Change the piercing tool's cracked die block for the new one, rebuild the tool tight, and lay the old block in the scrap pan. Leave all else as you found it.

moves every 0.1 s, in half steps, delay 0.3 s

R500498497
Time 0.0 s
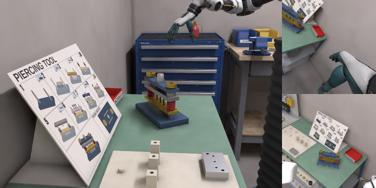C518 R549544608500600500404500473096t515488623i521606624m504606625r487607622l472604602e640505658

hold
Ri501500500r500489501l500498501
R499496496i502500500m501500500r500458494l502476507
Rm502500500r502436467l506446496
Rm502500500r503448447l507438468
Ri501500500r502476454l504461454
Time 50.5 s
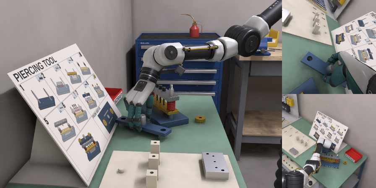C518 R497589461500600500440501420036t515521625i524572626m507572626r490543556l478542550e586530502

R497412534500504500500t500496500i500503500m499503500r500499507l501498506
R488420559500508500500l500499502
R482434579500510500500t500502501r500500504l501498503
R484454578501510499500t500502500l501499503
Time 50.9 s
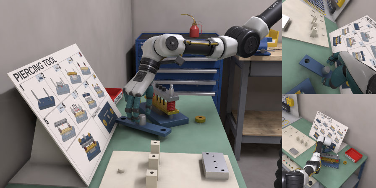C518 R497579462500600501439501420054t515512624i524581625m507581625r490541559l478540553e586531504

R488466556501508499500r500500502l501500504
R494480528r500500502l500500502
R500488508
R504496499500500500500
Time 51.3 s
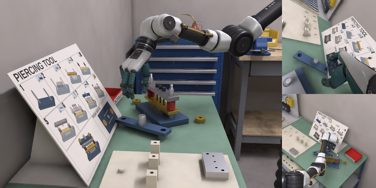C518 R493566477500600501434501424053t515513625i524580625m506581626r490540564l479539557e584531514

hold
hold
B501506498
B503516495
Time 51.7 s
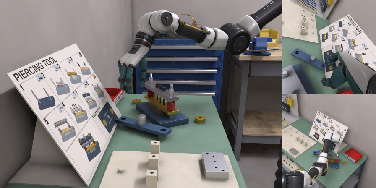C518 R492564480500600501433501426052t515514624i524580625m506581626r490540566l478539559e583530516

B505526492
B507536490
B509546487
B511553484
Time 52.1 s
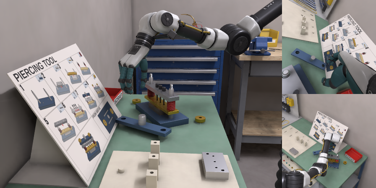C518 R493564480501600500432501426052t515514624i524580625m506581626r490540566l478539559e584530514

B513559482
B513563481
B513565481
B513564481
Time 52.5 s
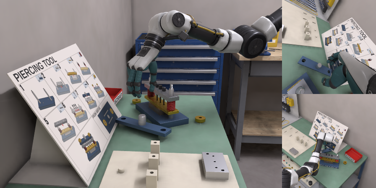C518 R501564468500600501430501429052t515514624i524580625m506581626r490540566l478539559e593530500

B513562482
B512559483
B511553484
B510546486
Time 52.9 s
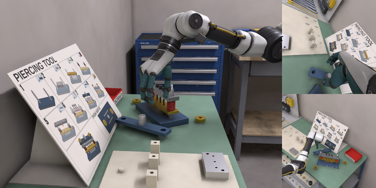C518 R510564451500600501426501433052t515514624i524580625m506581626r490540566l478539559e604530478

B508537489
B505527492
B503517495
hold
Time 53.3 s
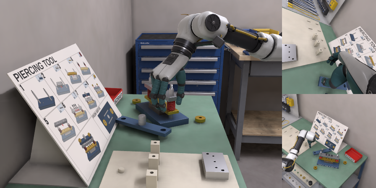C518 R518564437500600501422501437052t515514624i524580625m506581626r490540566l478539559e612530460

hold
hold
hold
R504494493
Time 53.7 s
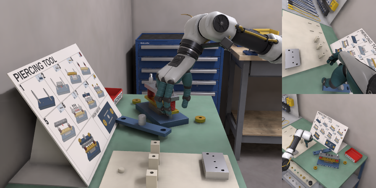C518 R520564432500600501421501438052t515514624i524580625m506581626r490540566l478539559e615530453

hold
hold
hold
hold
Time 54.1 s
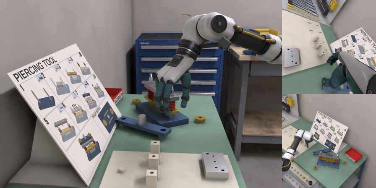C518 R520564433501600501421501438052t515514624i524580625m506581626r490540566l478539559e615530453

R503496500
R503494497
Re497504500
Re496512501
